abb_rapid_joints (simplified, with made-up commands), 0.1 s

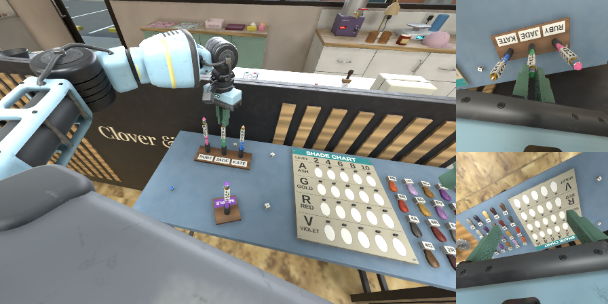R joints 130 58 -84 114 -69 107 -120, 399 -280 1180, 0 0 -100, 0 100 0, 110. L joints 116 34 -97 77 -83 88 -152, 577 227 1031, 0 0 -100, 25 97 0, 12. Torso joints 469. Base. Head 22 47. Camera 145 30 1387, 63 26 -73, 38 -92 0
T_ROB_R: MoveAbsJ [130.1,57.5,-84.0,113.7,-69.1,107.2,-120.0], v10, fine, tool0;
T_ROB_R: g_MoveTo 110.0;
T_ROB_L: MoveAbsJ [115.8,34.1,-97.0,77.2,-83.2,88.4,-152.1], v10, fine, tool0;
T_ROB_L: g_MoveTo 12.2;
Set_torso [469.0];
Set_base [0.0,0.0,0.0];
Set_head [22.4,47.3];

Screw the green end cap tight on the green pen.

T_ROB_R: MoveAbsJ [130.1,57.5,-84.0,113.7,-69.1,107.2,-119.9], v10, fine, tool0;
T_ROB_L: MoveAbsJ [115.7,34.0,-97.0,77.1,-83.4,88.7,-154.8], v20, fine, tool0;
T_ROB_L: g_MoveTo 9.2;
